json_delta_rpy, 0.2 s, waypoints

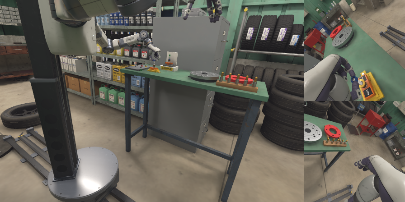R 556 -285 1214, 0 0 -100, 100 0 0, 96, tips 15 -12 123, 21 106 124, 4 106 125, -13 107 122, -28 104 102. L 541 325 959, 5 -5 -100, -70 71 -8, 4, tips 18 -33 106, 19 -59 108, 6 -45 63, -10 -43 56, -22 -42 51. Base. Camera 230 -903 1129, 22 90 -38, 97 -22 5

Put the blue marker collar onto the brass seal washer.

{"right": {"position": {"x": 0.2, "y": -0.1, "z": -0.1}}, "left": {"position": {"x": 0.0, "y": -0.1, "z": -2.3}, "grip": 0.00, "thumb": {"thumb_x": -0.4, "thumb_y": -2.0, "thumb_z": -1.6}, "index": {"index_x": 0.8, "index_y": 5.2, "index_z": -2.6}, "middle": {"middle_x": 0.0, "middle_y": 0.5, "middle_z": 0.6}, "ring": {"ring_x": -0.1, "ring_y": 0.6, "ring_z": 0.2}, "little": {"little_x": 0.5, "little_y": 0.4, "little_z": 0.3}}}
